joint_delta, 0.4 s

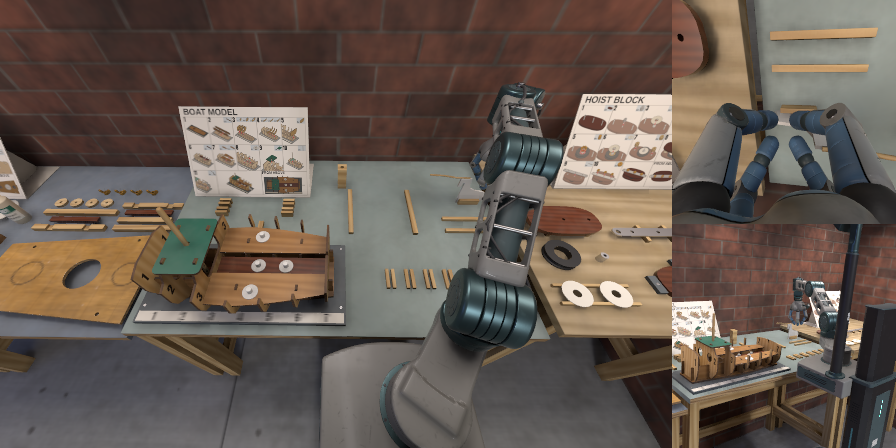R joints 37 -19 49 52 29 76 -90, 655 -323 83, 0 -12 -99, 73 68 -9, 26, tips 0 -23 158, 22 0 157, 0 22 157, -22 0 157. Torso joints 579. Base. Head 0 52. Camera 16 163 665, 62 0 -78, 0 -100 0

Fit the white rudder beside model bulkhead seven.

R480515513490533484467501t500500500i500500500m500500500r500500500 B500500500
